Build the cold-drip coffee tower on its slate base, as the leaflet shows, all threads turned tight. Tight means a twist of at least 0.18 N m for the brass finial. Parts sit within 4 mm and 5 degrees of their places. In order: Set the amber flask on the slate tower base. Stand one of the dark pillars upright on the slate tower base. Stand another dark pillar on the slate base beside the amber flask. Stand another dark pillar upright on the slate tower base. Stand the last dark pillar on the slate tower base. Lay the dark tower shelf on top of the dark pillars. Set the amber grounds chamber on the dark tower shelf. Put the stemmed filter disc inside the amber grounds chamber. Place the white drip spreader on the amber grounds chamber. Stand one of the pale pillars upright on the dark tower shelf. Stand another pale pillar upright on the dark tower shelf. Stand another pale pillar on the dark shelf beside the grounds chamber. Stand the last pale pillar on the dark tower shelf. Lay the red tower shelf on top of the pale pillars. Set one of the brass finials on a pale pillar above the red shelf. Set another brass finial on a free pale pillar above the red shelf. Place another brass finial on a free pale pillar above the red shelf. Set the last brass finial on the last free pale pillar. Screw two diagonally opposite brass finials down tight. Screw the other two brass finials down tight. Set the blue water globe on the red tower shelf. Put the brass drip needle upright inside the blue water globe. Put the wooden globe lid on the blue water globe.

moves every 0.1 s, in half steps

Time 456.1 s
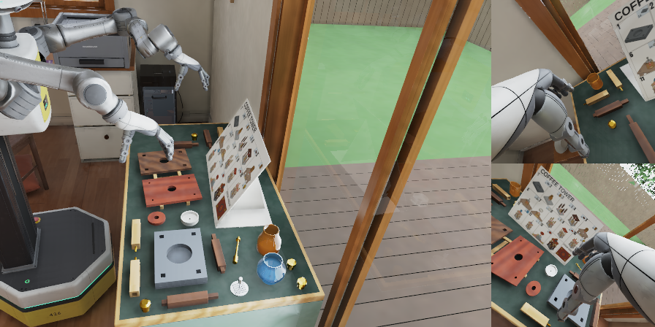C535 R442644463500600500594500533103t509490633i525612635m507613635r489613631e335572435 L457656608500600500406500466104t509510633i525388635m506387635r489387631e378613671

R496498501 L496498501
E510501
E535505
E569510
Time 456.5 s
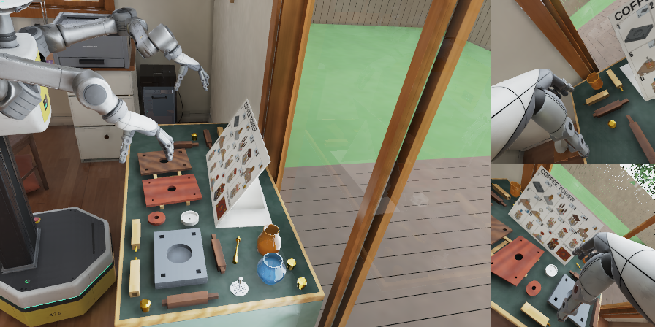C535 R442644463500600500594500533103t509490633i525612635m507613635r489613631e335572435 L457656608500600500406500466104t509510633i525388635m506387635r489387631e378613671

E598514
E612516
E605514
E578511
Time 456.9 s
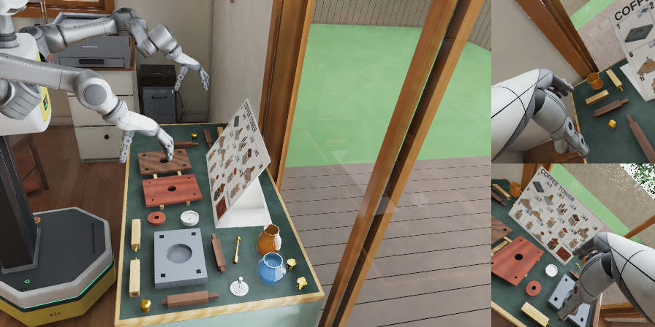C535 R442644463500600500594500533103t509490633i525612635m507613635r489613631e335572435 L457656608500600500406500466104t509510633i525388635m506387635r489387631e378613671

L498498502
hold
hold
hold
hold
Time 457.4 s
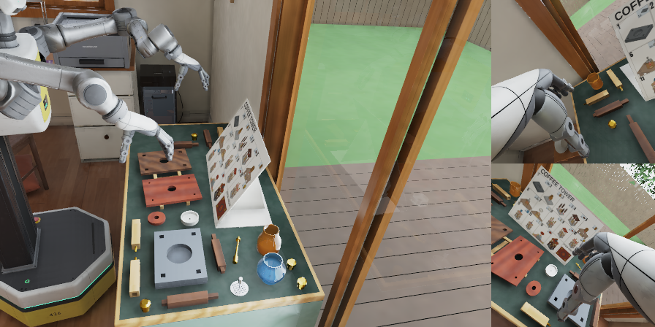C535 R442644463500600500594500533103t509490633i525612635m507613635r489613631e335572435 L457656608500600500406500466104t509510633i525388635m506387635r489387631e378613671

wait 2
R497492501 L497494501
R497482501e507486498 L497482501e501486498
R497466501e507468498 L497466501e503468499
R497450501e505456498 L497450501e501456498
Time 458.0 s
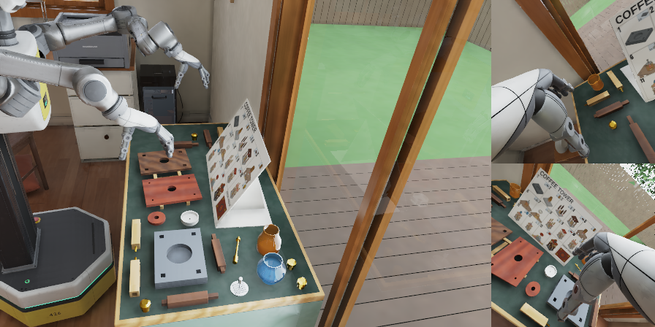C535 R442641463500600500594500533103t509490633i525612635m507613635r489613631e335569434 L457653608500600500406500466104t509510633i525388635m506387635r489387631e378609671

R496442501e503458499 L496444501e501452496
R497444501e503460499 L497446501e501454496
R497454501e505462498 L497454501e501460498
R497458501e507462498 L497458501e503462499
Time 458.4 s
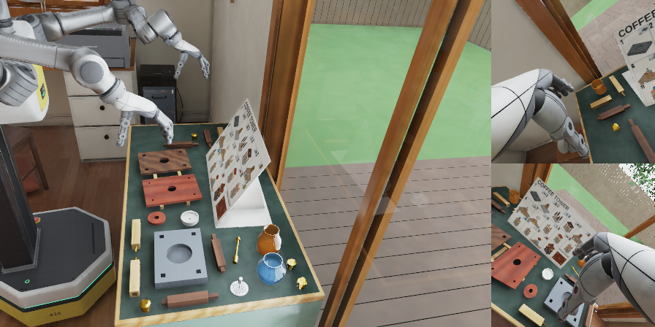C535 R442630463500600500594500533103t509490633i525612635m507613635r489613631e335560434 L457642608500600500406500466104t509510633i525388635m506387635r489387631e378599671

R497460501e507460498 L497460501e503462499
R497462501e507458498 L497462501e503462499
R496472501e509462499 L496472501e503470499
R496486501
